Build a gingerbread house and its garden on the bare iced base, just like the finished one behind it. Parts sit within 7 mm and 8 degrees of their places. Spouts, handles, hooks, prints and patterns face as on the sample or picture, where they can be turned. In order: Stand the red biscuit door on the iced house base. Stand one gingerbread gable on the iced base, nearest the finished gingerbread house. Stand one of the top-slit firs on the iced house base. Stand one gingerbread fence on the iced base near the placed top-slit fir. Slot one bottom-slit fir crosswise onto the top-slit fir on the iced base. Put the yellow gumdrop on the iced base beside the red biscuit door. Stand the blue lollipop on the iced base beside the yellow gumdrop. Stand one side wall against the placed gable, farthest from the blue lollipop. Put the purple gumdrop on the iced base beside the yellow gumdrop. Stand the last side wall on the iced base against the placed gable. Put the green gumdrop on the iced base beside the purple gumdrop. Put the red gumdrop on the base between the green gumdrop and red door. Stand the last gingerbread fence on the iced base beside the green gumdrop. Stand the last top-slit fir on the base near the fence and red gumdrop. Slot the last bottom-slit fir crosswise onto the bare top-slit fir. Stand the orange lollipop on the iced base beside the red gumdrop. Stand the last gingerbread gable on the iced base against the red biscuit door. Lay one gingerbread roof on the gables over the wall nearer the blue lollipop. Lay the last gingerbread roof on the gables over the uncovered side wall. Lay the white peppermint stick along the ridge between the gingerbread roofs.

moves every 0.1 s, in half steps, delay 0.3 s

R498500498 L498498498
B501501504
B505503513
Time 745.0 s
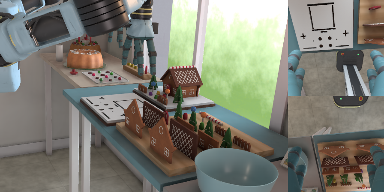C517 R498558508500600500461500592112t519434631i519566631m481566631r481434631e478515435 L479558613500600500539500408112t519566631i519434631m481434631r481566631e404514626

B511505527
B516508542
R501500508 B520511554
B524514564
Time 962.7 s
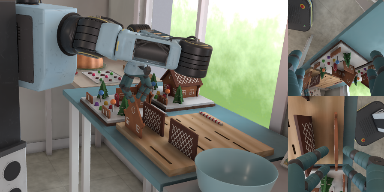C517 R497599559500600499411500455022t519481631i519519631m481519631r481481631e535549492 L402580658542590485534500594112t519566631i519434631m481434631r481566631e322534614

R500510496
hold
R500500498
hold
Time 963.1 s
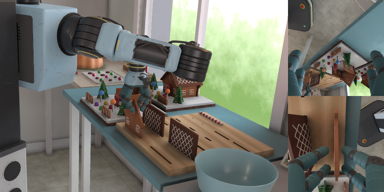C517 R498607559500600499411500455019t519482631i519517631m481518631r481482631e534551492 L402580658542590485534500594112t519566631i519434631m481434631r481566631e322534614

hold
hold
hold
R498500500
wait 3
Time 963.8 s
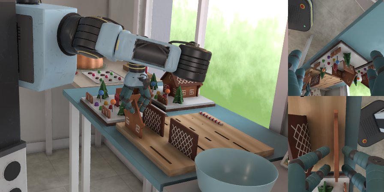C517 R497607559500600500411500455019t519482631i519518631m481518631r481482631e534551491 L402580658542590485534500594112t519566631i519434631m481434631r481566631e322534614

Rt500504500i500495500m500495500r500505500
hold
Rt500504500
Rt500504500i500495500m500495500r500505500
Rt500504500i500495500m500495500r500505500
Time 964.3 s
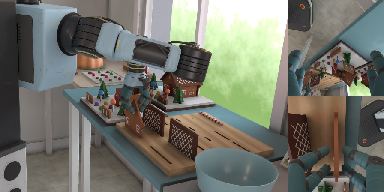C517 R497607559500600500411500455018t519483631i519517631m481517631r481483631e534551492 L402580658542590485534500594112t519566631i519434631m481434631r481566631e322534614

Rt500504500i500495500m500495500
Rt500504500i500495500m500495500r500505500
Rt500501500i500498499m500498499r500502499
Rt500503498i500494497m500494497r500507497
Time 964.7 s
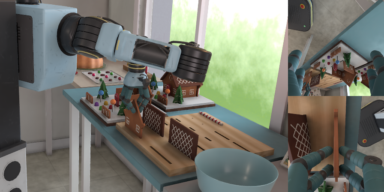C517 R497607559500600500411500455007t519488631i519511631m481511631r481489631e534551492 L402580658542590485534500594112t519566631i519434631m481434631r481566631e322534614

Rt500506497i500489495m500489495r500511495
R500496496t500508497i500487494m500487494r500513494
R500482496t500507497
R500462496502500500500
R500434498e504472504
R498410500
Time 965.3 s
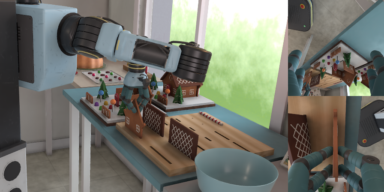C517 R497607559500600500411500455002t519490630i519509631m481509631r481491631e534551492 L402580658542590485534500594112t519566631i519434631m481434631r481566631e322534614

R495390514
R490382531
R485396565
R477420594e491474625
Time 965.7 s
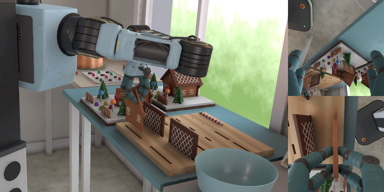C517 R497596559500600501411500455002t519490630i519509631m481509631r481491631e535548492 L402580658542590485534500594112t519566631i519434631m481434631r481566631e322534614

R471454620e482472636
R467478631e470476635
R468494635e459482629
R468500635e451492620
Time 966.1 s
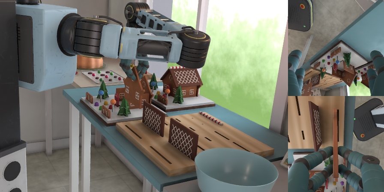C517 R495579570500600500411500455002t519490630i519509631m481509631r481491631e535544505 L402580658542590485534499594112t519566631i519434631m481434631r481566631e322534614

R468500635
R466500635
R466502635
R468504635504498498500
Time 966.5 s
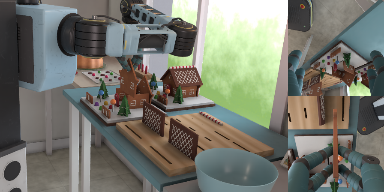C517 R489577594500600499411499455002t519490630i519509631m481509631r481491631e529540528 L401580658542590485534500594112t519566631i519434631m481434631r481566631e322534614

R469516631
R473530618
R480544584
R489550545
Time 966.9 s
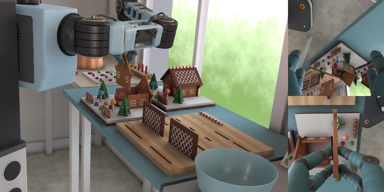C517 R483578618500600499411499454002t519490630i519509631m481509631r481491631e516538547 L401580658542590485534500594112t519566631i519434631m481434631r481566631e322534614

R497538516504500500500
hold
R502506498
hold
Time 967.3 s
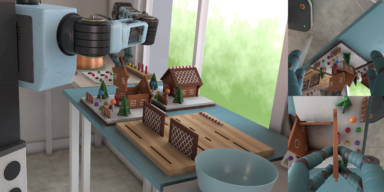C517 R480585632500600499411500454002t519490630i519509631m481509631r481491631e501538558 L401580658542590485534500594112t519566631i519434631m481434631r481566631e322534614

hold
hold
hold
R502498494
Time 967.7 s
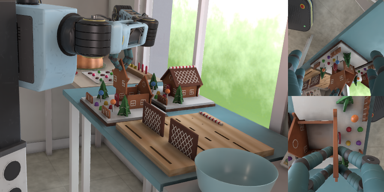C517 R480587632500600500411500454002t519490630i519509631m481509631r481491631e501539558 L401580658542590485534500594112t519566631i519434631m481434631r481566631e322534614

R502498494
R502498494
hold
hold
R500504496500502500500
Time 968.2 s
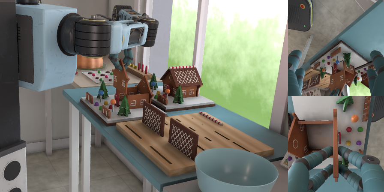C517 R480587632500600500411500454002t519490630i519509631m481509631r481491631e501539558 L401580658542590485534500594112t519566631i519434631m481434631r481566631e322534614

R500512496
R500530496
R500544496
R502554496
R502556496
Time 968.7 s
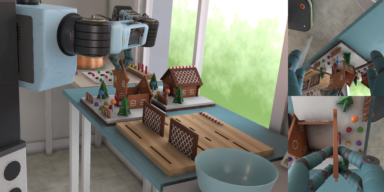C517 R480587632500600500411500455002t519490630i519509631m481509631r481491631e501540558 L401580658542590485534500594112t519566631i519434631m481434631r481566631e322534614

R502556496
R500548496
R500532496
hold
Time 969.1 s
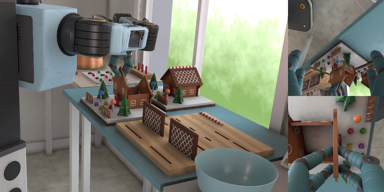C517 R480596632500600500411500455002t519490630i519509631m481509631r481491631e501544558 L401580658542590485534500594112t519566631i519434631m481434631r481566631e322534614

hold
hold
hold
R500500498
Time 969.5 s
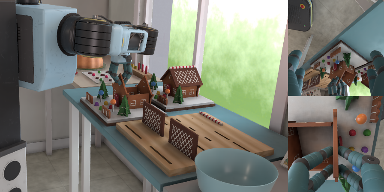C517 R480603632500600500411500455002t519490630i519509631m481509631r481491631e501547557 L401580658542590485534500594112t519566631i519434631m481434631r481566631e322534614

R500502498
R500506498
R500508498
R502510496
R502510496
R502510496
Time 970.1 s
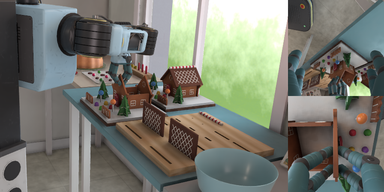C517 R480603632500600500411500455002t519490630i519509631m481509631r481491631e501547557 L401580658542590485534500594112t519566631i519434631m481434631r481566631e322534614

R500510496
hold
hold
hold
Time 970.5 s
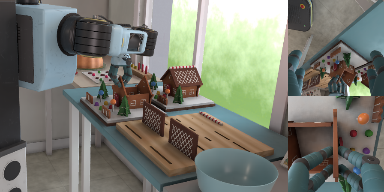C517 R480605632500600500411500455002t519490630i519509631m481509631r481491631e501548557 L401580658542590485534500594112t519566631i519434631m481434631r481566631e322534614

hold
Rt500503499i500494497m500494497r500507497
Rt500499500i500500499m500499500r500500501
Rt500498500i500502500m500502500r500498500
Rt500496500i500504500m500504500r500496500
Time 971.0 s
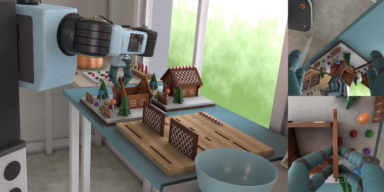C517 R480606632500600500411500455002t519490630i519509631m481509631r481491631e501549557 L401580658542590485534500594112t519566631i519434631m481434631r481566631e322534614

R502500498t500493500i500508500m500508500r500492499
hold
Rr500495500
hold
R500486496
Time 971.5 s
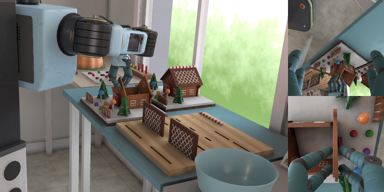C517 R480606632500600500411500455010t519486630i519513631m481513631r481487631e501549557 L401580658542590485534500594112t519566631i519434631m481434631r481566631e322534614

R500466496
R500438496
R500412496
R500404496
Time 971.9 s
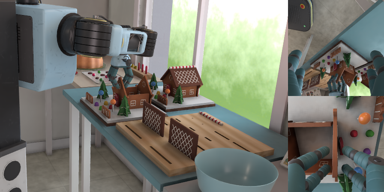C517 R480606632500600500411500455020t519482631i519518631m481518631r481482631e501548557 L401580658542590485534500594112t519566631i519434631m481434631r481566631e322534614

R500412496498500500500
R500440496
R502466498
R502488498
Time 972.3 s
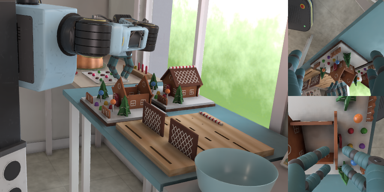C517 R480594632500600501411500455020t519482631i519518631m481518631r481482631e501543558 L401580658542590485534500594112t519566631i519434631m481434631r481566631e322534614

hold
hold
hold
hold
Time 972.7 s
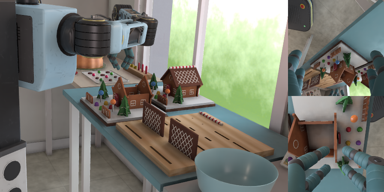C517 R480586632500600499411500455020t519482631i519518631m481518631r481482631e500539558 L401580658542590485534500594112t519566631i519434631m481434631r481566631e322534614

L500498494
L497498490 B503501500
L497498484 B506502500
L495498482 B509502500
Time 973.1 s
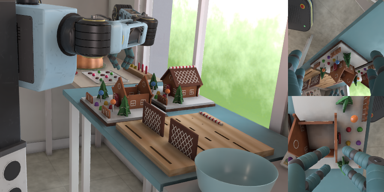C517 R480586632500600499411500455020t519482631i519518631m481518631r481482631e500539558 L401580658542590485534500594112t519566631i519434631m481434631r481566631e322534614

L494500478 B510502500
L492500473 B512503499
L490498467 B513504499
R500498494 L487498463 B514504499
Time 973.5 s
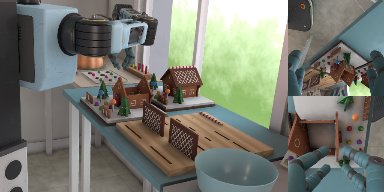C517 R481586634500600499411500455020t519482631i519518631m481518631r481482631e501539560 L401580658542590486534499594112t519566631i519434631m481434631r481566631e322534615

L487498463 B515504500
L487498461 B516504500
L489498461 B516504500
L489498461 B516504499
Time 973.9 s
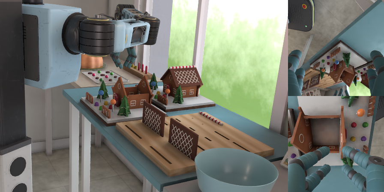C517 R483586639500600499411500455020t519482631i519518631m481518631r481482631e503539565 L402580659542590486534499594112t519566631i519434631m481434631r481566631e320536617

L489498461 B515504499
L487498463 B514504499
L490500467 B512503500
L490498471 B511503500
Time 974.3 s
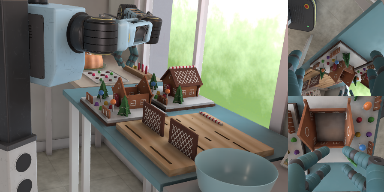C517 R485586645500600499411500455020t519482631i519518631m481518631r481482631e505539571 L402580659542590486534499594112t519566631i519434631m481434631r481566631e319538619

L494498476 B509502500
L495498480 B507502500
L497498486 B504501500
L497498490500498500500
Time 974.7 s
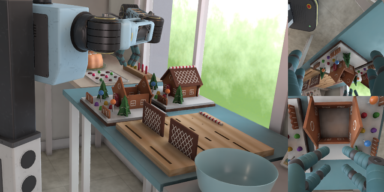C517 R486586650500600499411500455020t519482631i519518631m481518631r481482631e507539576 L401580659542590485534499594112t519566631i519434631m481434631r481566631e318540621

hold
hold
hold
hold
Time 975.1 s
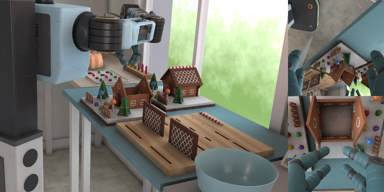C517 R487586652500600499411500455020t519482631i519518631m481518631r481482631e507539578 L401580658542590485534499594112t519566631i519434631m481434631r481566631e317541621

R508490477
R516484451
R528488416
R536502389
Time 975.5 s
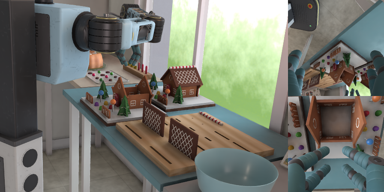C517 R487586652500600499411500455020t519482631i519518631m481518631r481482631e507539578 L401580658542590486533499594112t519566631i519434631m481434631r481566631e317541621

R541512375
R543518369
R543520369
R543524369
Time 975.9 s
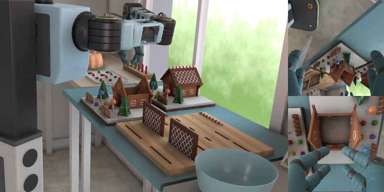C517 R491584641500600500411501455020t519482631i519518631m481518631r481482631e519540570 L401580658542590486534500594112t519566631i519434631m481434631r481566631e317541621

R543524369
R542524367
R542522367
R543522369
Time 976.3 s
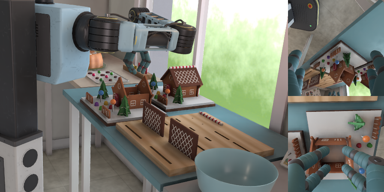C517 R498588619501600501411501455020t519482631i519518631m481518631r481482631e534543552 L401580658542590486534500594112t519566631i519434631m481434631r481566631e317541621

R543522369
R543524371
R541530371498498500500
R539536379
